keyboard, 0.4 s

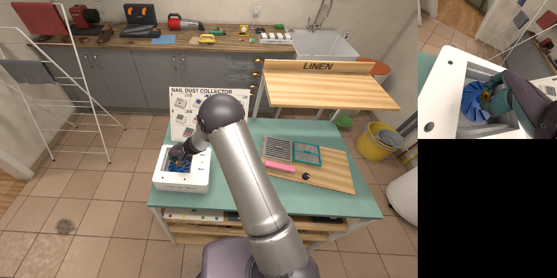R -149 789 513, -1 100 0, -89 -1 46, 19, tips 16 28 124, 23 62 125, 7 62 125, -10 41 57, -21 41 52. Base. Camera 846, 0 76 64, 100 0 0

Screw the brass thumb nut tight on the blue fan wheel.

> f1 s1 e29 x15 thumb 0 -1 1 index 1 0 1 ring 0 1 -1
